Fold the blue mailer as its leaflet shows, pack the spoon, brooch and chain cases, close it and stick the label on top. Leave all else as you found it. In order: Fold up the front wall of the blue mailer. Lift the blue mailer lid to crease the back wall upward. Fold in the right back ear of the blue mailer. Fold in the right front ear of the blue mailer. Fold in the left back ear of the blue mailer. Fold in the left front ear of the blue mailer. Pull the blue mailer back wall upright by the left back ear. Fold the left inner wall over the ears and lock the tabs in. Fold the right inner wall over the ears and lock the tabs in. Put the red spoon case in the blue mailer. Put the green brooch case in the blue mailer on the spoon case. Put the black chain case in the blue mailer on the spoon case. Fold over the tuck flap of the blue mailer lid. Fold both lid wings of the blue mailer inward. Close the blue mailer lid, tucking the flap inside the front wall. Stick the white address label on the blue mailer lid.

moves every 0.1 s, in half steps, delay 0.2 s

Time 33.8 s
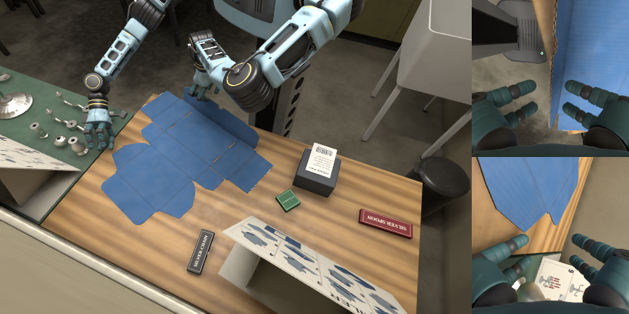C557 R393683376510550414515414451057t519464618i519537619m481537619r481463619e431622476 L480676430500600500437500422035t519526610i519475610m481474610r481525610e514603364

L502546484m500500499
L495542487t500497499i500504499m500503498r500496499
L495536489t500499500i500501500m500501500r500500501
L497522494m500502500r500500501
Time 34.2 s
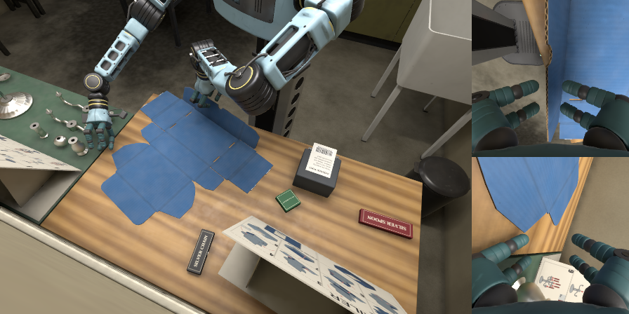C557 R393683375510550414515414451057t519464618i519537619m481537619r481463619e431622476 L481683428500600500435500424027t519522609i519478609m481477609r481522609e515605363

hold
hold
Lt500495500i500505500m500505500r500495499
L502500500
